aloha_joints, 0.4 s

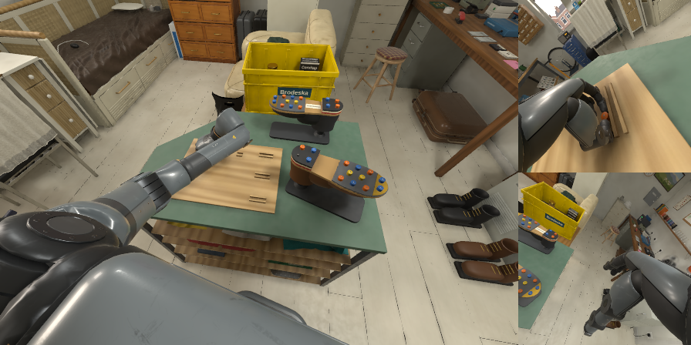R joints 60 91 -12 112 92 -99 38, 505 -335 1281, 0 0 -100, 100 0 0, 96, tips 17 -13 122, 29 106 123, 6 107 125, -18 107 121. L joints 31 35 -31 69 16 -107 127, 571 420 747, 0 1 -100, 35 -94 -1, 5, tips 17 -30 108, 25 -58 109, 6 -44 75, -13 -40 67. Torso joints 622. Base. Head 21 53. Camera 119 27 1369, 57 22 -79, 36 -93 0
[0.542, 0.605, -0.549, 1.196, 0.283, -1.867, 2.220, 0.05, 0.017, -0.030, 0.108, 0.025, -0.058, 0.109, 0.006, -0.044, 0.075, -0.013, -0.040, 0.067, 1.053, 1.590, -0.216, 1.950, 1.608, -1.726, 0.670, 1.00, 0.017, -0.013, 0.122, 0.029, 0.106, 0.123, 0.006, 0.107, 0.125, -0.018, 0.107, 0.121, 0.622, 0.000, 0.000, 0.000, 0.369, 0.918]

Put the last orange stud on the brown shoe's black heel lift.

[0.543, 0.603, -0.550, 1.191, 0.284, -1.864, 2.219, 0.00, 0.018, -0.034, 0.106, 0.025, -0.055, 0.107, 0.006, -0.044, 0.070, -0.013, -0.040, 0.062, 1.056, 1.588, -0.218, 1.950, 1.607, -1.727, 0.670, 1.00, 0.017, -0.013, 0.122, 0.029, 0.106, 0.124, 0.006, 0.107, 0.125, -0.018, 0.107, 0.121, 0.622, 0.000, 0.000, 0.000, 0.368, 0.918]
